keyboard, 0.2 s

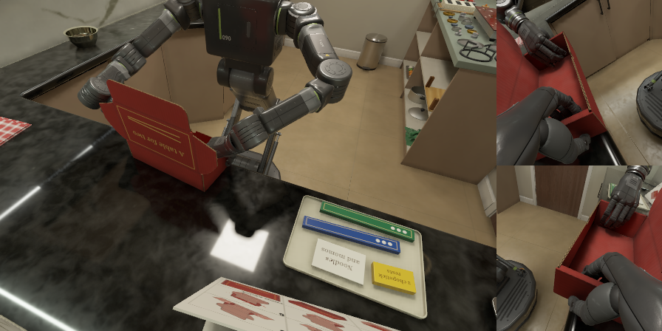R -298 598 740, 18 92 35, 89 0 -45, 7, tips 17 37 123, 21 57 125, 4 62 123, -12 59 120, -28 89 109. L -54 593 610, 6 98 16, 91 1 -41, 21, tips 16 -33 123, 21 -68 125, 4 -71 125, -13 -73 122, -28 -71 109. Base. Camera 621, 3 71 71, 100 -4 0

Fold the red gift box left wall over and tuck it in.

R> x7 L> x16 thumb 1 -2 -1 index 0 1 0
